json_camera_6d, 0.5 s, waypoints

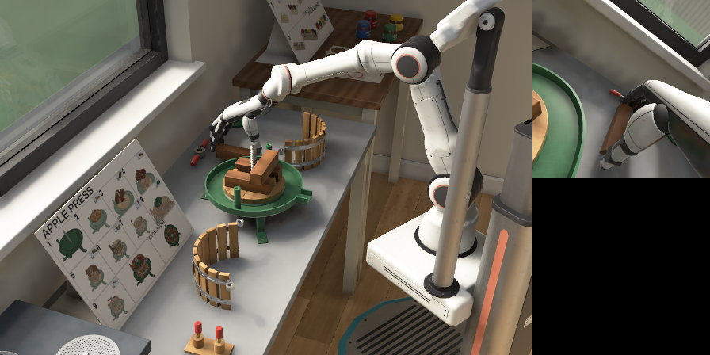R -90 -83 2083, -6 86 51, -93 -24 28, 129, tips 21 -9 177, 30 143 178, 5 141 178, -18 137 173, -40 137 151. Base. Camera 1148, 0 -83 -56
{"arm": {"position": [-0.090, -0.083, 2.083], "rotation": [-0.360, 0.458, -0.813, -0.931, -0.235, 0.280], "gripper": 0.129, "thumb": [0.021, -0.009, 0.177], "index": [0.030, 0.143, 0.178], "middle": [0.005, 0.141, 0.178], "ring": [-0.018, 0.137, 0.173], "little": [-0.040, 0.137, 0.151]}, "base": [0.000, 0.000, 0.000]}

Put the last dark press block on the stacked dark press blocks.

{"arm": {"position": [-0.084, -0.113, 1.995], "rotation": [0.121, 0.492, -0.862, -0.992, 0.036, -0.119], "gripper": 0.114, "thumb": [0.021, 0.006, 0.180], "index": [0.029, 0.133, 0.180], "middle": [0.006, 0.134, 0.179], "ring": [-0.018, 0.137, 0.173], "little": [-0.040, 0.137, 0.151]}, "base": [0.000, 0.000, 0.000]}
